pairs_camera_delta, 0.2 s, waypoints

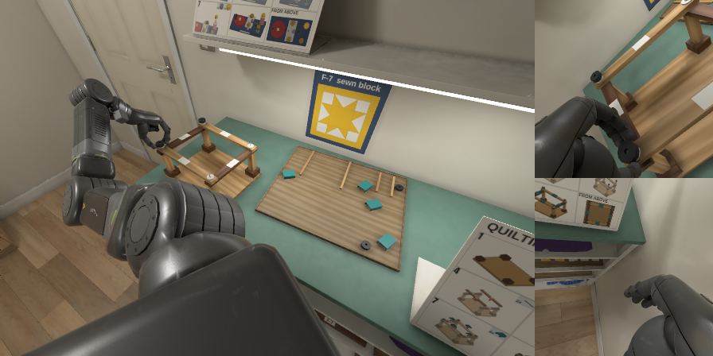R 432 488 104, -24 73 64, 92 -4 39, 96, tips 15 -12 123, 21 106 124, 4 106 125, -13 107 122, -28 104 102. L -373 -122 746, 0 70 71, -67 53 -52, 26, tips 16 -26 124, 24 -67 125, 7 -67 124, -10 -43 56, -22 -42 51. Base. Head 62 46. Camera 619, 0 -70 -72

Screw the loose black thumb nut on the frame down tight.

R: position x=+0 y=+1 z=+0 | L: position x=+1 y=+0 z=-1 rotation rx=+0.3 ry=-20.2 rz=-20.9 grip=+8 thumb thumb_x=+0 thumb_y=+4 thumb_z=+0 index index_x=+0 index_y=-3 index_z=+0 middle middle_x=+0 middle_y=-6 middle_z=+0 ring ring_x=+0 ring_y=+2 ring_z=+5 little little_x=+0 little_y=+2 little_z=+4 | base forward=+0 left=+0 turn_left=+0.0
